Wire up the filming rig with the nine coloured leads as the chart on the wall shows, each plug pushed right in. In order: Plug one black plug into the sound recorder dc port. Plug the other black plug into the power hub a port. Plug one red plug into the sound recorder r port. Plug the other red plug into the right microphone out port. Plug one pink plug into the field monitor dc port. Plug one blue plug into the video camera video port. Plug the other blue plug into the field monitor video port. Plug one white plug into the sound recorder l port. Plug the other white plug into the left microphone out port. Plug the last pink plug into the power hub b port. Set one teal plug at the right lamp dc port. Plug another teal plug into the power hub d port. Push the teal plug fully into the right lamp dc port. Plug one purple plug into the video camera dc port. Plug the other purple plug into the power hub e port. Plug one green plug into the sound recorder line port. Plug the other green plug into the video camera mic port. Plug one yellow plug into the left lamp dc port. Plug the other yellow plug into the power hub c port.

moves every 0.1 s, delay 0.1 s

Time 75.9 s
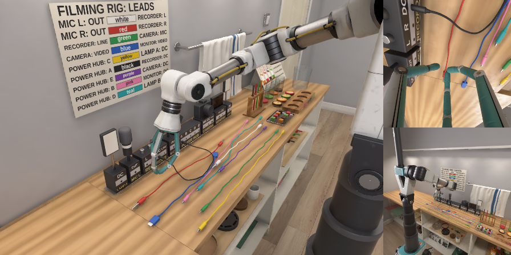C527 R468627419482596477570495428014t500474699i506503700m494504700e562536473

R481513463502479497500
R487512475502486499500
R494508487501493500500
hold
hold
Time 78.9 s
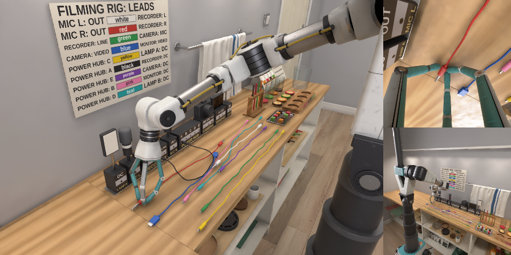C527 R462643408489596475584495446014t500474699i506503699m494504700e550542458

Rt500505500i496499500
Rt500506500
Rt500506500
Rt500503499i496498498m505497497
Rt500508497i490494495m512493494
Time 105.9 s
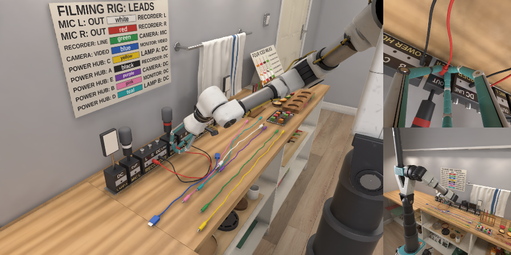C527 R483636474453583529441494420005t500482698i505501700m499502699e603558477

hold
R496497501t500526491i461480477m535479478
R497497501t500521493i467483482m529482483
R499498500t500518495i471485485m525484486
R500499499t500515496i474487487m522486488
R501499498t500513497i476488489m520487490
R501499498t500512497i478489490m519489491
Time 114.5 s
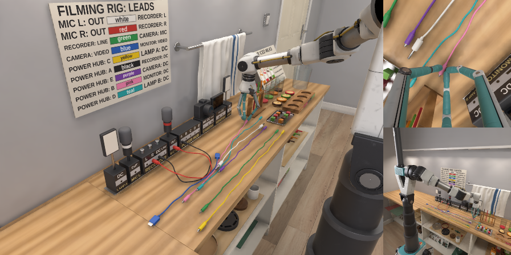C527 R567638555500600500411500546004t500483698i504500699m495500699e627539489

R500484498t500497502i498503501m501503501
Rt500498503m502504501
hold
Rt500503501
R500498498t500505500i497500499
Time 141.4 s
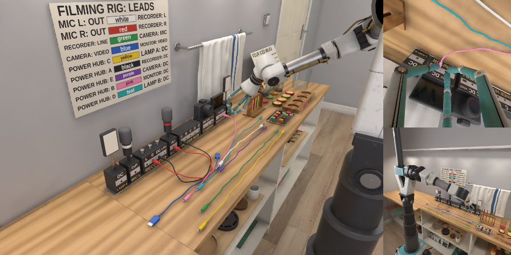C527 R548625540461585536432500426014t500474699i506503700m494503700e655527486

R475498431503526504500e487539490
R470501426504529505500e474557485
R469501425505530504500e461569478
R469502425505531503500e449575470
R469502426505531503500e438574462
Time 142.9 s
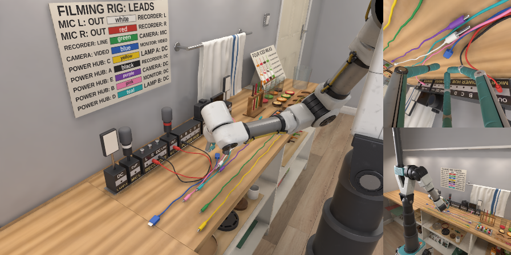C527 R522631473505574567401496512014t500474699i506503700m494503700e605582449

hold
Rt500502500
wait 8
R501500500494500500500
R501502502486500501500
R502505506476500502500
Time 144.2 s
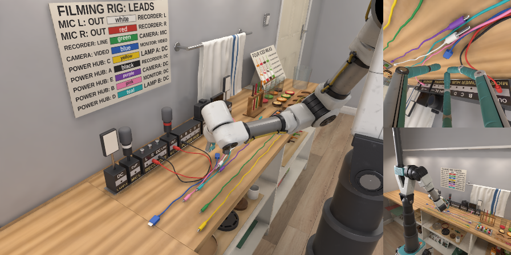C527 R522632473505577563401497512013t500476699i506503700m494503700e606581450

R503507508468500502500
R503508510463500503500
R502509509463499503500
R502510508468500503500
R501511506475500503500e505493512
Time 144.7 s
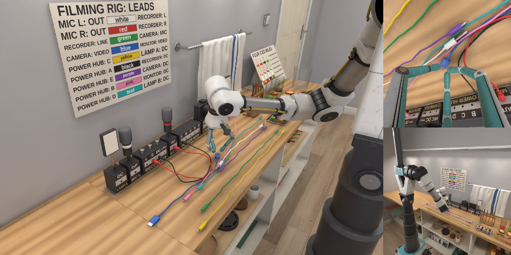C527 R523637474502598518401500513013t500476699i506503700m494503700e612579455

R501511503485500502500
R501510500
R503506498
R507504497
R511504496
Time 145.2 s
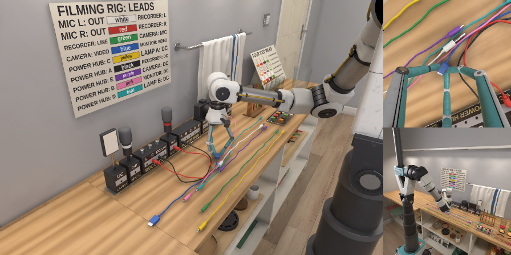C527 R523641474499600500401499513013t500476699i505503699m494504699e613578457

R513504496i500500501
R511504497i501499501
R505504498i501498501
R497504499i501497501
R491504500
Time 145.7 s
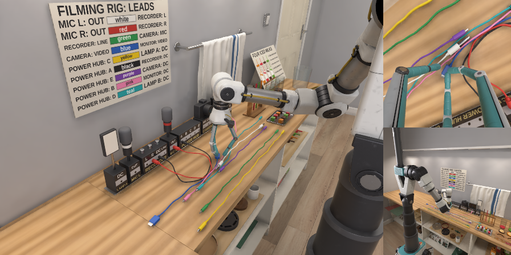C527 R526641473499600500401499513012t500476699i505504699m495504699e615578457

R489504500
R489503500
R492498500
R496493499502500500500
R499487496508500499500
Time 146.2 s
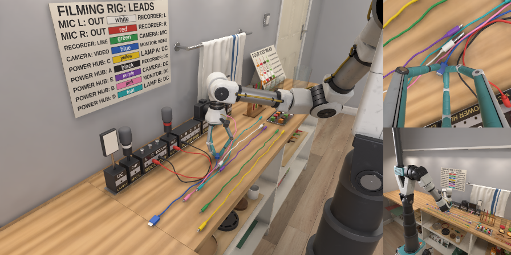C527 R521641474500600499401500513012t500476699i506500700m494503700e611578457

R500483493515500498500
R499484490525500498500
R498487488533501497500
R498490487537501497500
R498491487537501497500
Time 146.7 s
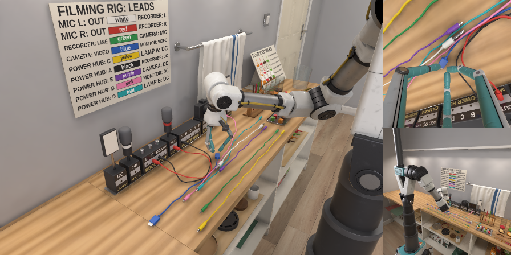C527 R521635473503595532401499513012t500476699i506501700m494503700e608580453

R498492490532500498500
R499494492525500499500
R500496496515500499500
hold
R500499499
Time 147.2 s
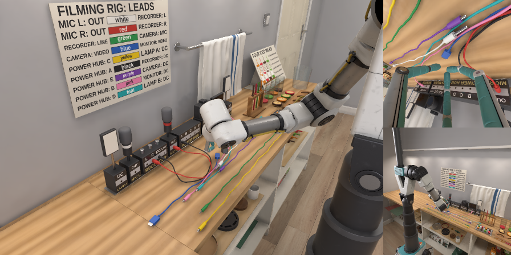C527 R521631472506575566401496513012t500476699i506501700m494503700e603582449

hold
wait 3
Rt500495500i499502499
hold
Rt500495500
Rt500494500
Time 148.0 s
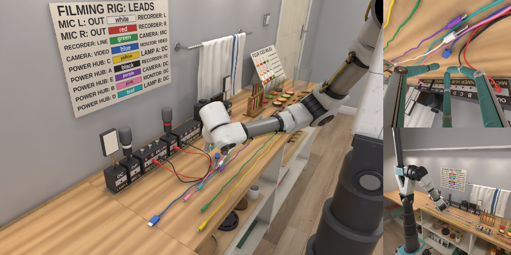C527 R521631472506574567401497513015t500471700i506503700m494503700e603582449

Rt500494500
Rt500494500
Rt500496500
hold
hold
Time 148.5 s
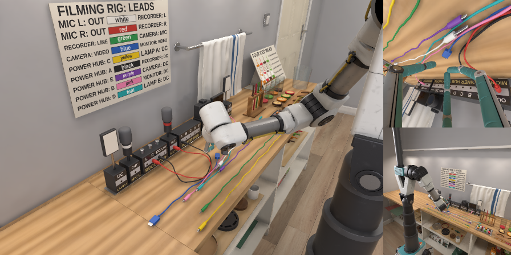C527 R521631472506574567401497513021t500463700i506503700m494503700e603582449

hold
R500504498
R501511498
R502518498500501500500
R502522499
R501522499
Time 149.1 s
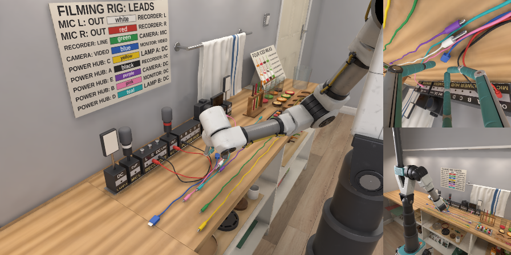C527 R521637472507574567401497513021t500463700i506503700m494503700e604583447

R501519499
R500514498
R501509498
R500505498
hold
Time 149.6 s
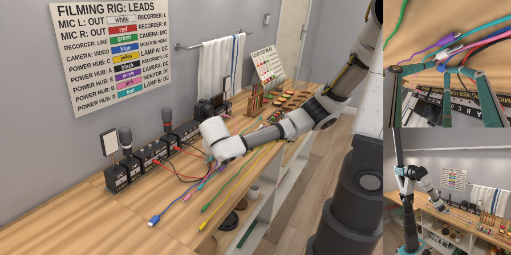C527 R521643472507574567401497514021t500463700i504504699m494503700e604583446

Ri502499501
Ri504499502
Ri505499502
Ri506499502
Rt500501500i500499500
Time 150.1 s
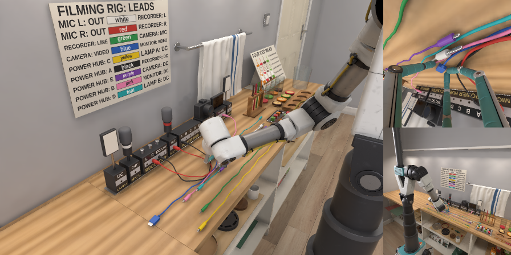C527 R521643472506574567401496513021t500462700i504503699m493503700e604583446

Rt500505500i496497500m506497499
hold
Rt500505500
Rt500505500i496497500m508498499
Rt500505500m508498499
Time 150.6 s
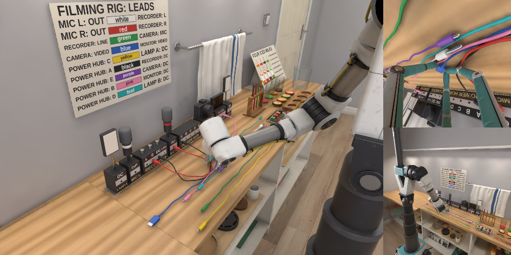C527 R521643472506574567401496513015t500468700i502502700m493502701e604583446

Rt500505500
R501498500t500506500
R501495500t500502499i496497498m508498497
R501487500t500508498i487492494m516493493
R501477499t500514496i480488490m523488489e500495508
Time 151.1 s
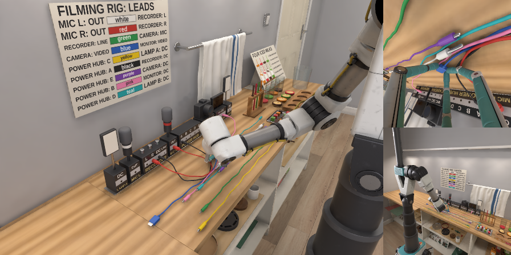C527 R521643472506574566401497513013t500471700i503501701m494502702e604583446

R500472499t500513497
R500474499i480490491m521490491
R500481499
hold
hold
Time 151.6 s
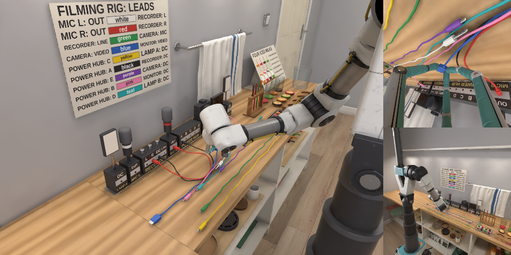C527 R521633472506574566401497513011t500473699i503500701m496500701e603582449

hold
hold
R501498500
R502493503500498500500
R503487507500496501500
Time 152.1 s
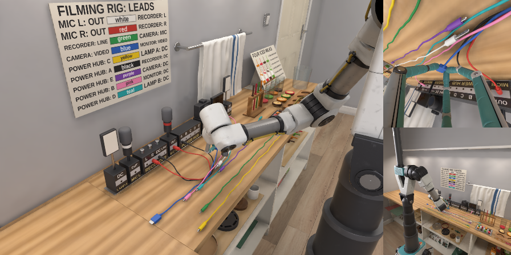C527 R521632472506574567401497513011t500473699i503500701m496500701e603582449

R505479513500492501500
R508476521501487501500
R513481534501479502500
R517490546500471502500
R521497555500465503500e581442557
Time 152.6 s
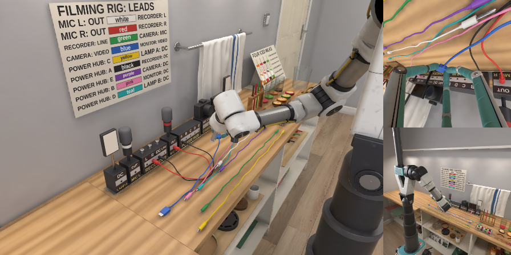C527 R524625483491574567400495493011t500473699i503500701m495500701e614577458

R521500560499461503500t500513497i479489490m522490490
R521502561499459503500t500515496i477488488m524488488
R520502562498459503500t500516495i475487487m526487487
R519504558498463503500t500517496i474486487
R517506553498469503500
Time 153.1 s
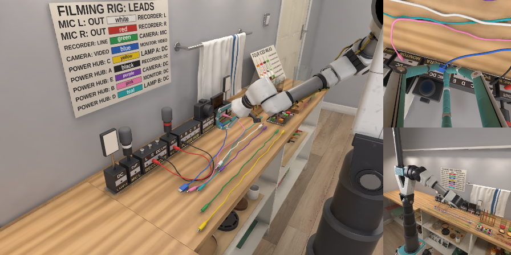C527 R530626509453574548422491438010t500473699i503501701m496501701e647546480

R513509544498478502500t500516496
R507512536499485502500
R499514525t500514497i478488489m524488489
R493513518t500511498i481490491m521490491
R490510511500499500500
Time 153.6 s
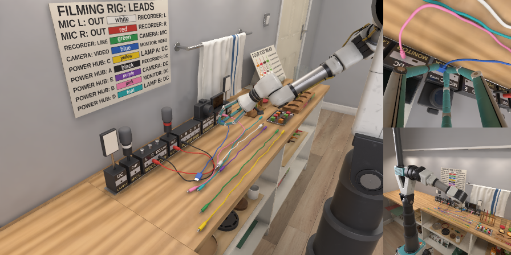C527 R533632526439573532443487419010t500473699i503501701m495501701e654533484

R491507507
Rt500512497
hold
R500499499
hold
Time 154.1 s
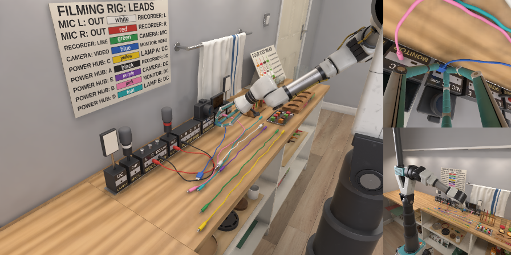C527 R530634529439573531443488419011t500473699i503501701m495501702e650536484

hold
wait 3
R498498500501499502500
R497499501501498503500
R496499502501497503500
R496499502500498503500
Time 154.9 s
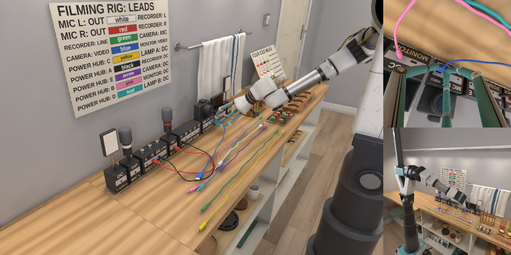C527 R529635529437572531445487418011t500473699i503501701m495501702e650537484

R497498502
R497499501
R497498501
Rt500512497i479489490m522489490
Rt500514496i477488488m523488488
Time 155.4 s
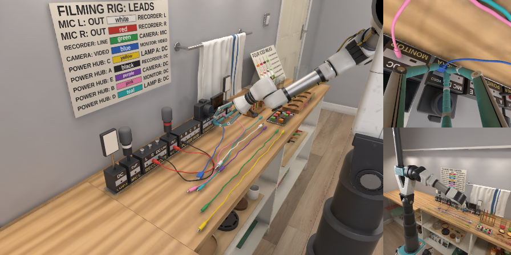C527 R528634530435570530446485417010t500473699i503501701m496501701e650538483

Rt500516496i475487487m525487487
Ri474486487m526487487
Rt500516496
hold
R498499500t500520494i470484483m530484483
R498499501t500530489i458477473m542477473
R497498502t500532489i456476471m544476471
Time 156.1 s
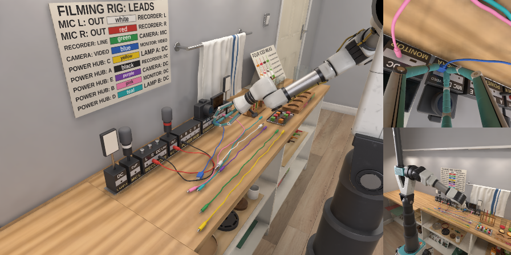C527 R528634530435570530446486417010t500474698i503501701m496501701e650538484

R496497503500499501500
R494497504
R493498504499500501500
R493498504
R494498504500500501500
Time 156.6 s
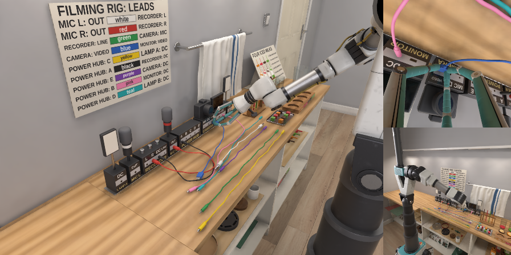C527 R527634531435570529446484417008t500476697i503502701m497501701e649538484

hold
hold
hold
R495498504500499501500
R495498505499499502500
